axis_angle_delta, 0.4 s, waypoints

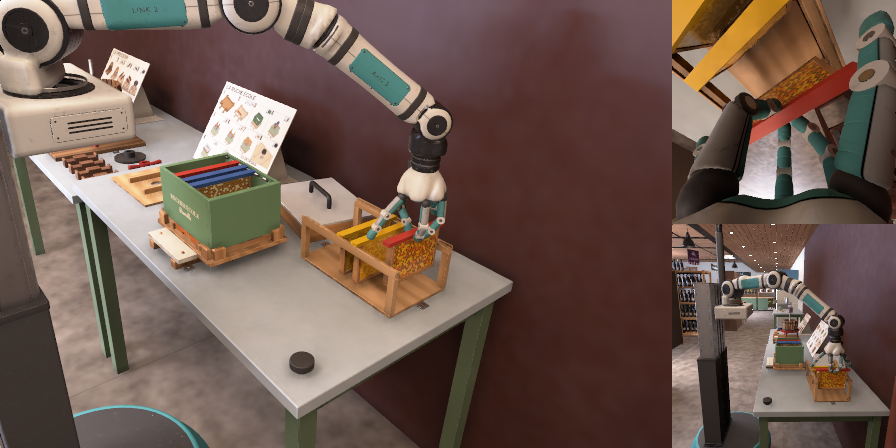R 652 -385 173, 0 0 -100, 0 -100 0, 19, tips 0 -19 147, 104 -34 136, 10 14 146, -9 14 147, -105 -34 136. Base. Camera -189 -1037 718, 60 65 -46, 75 -65 6

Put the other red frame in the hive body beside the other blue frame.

position: -0.4 0.8 7.1; rotation: 0.51 0.86 -0.09 0.2; gripper: 0.4; thumb: 0.0 0.4 -0.2; index: -0.2 0.1 0.1; middle: 0.0 -0.3 -0.1; ring: 0.0 -0.4 -0.1; little: 0.2 0.0 0.1
base: 0.0 0.0 0.0
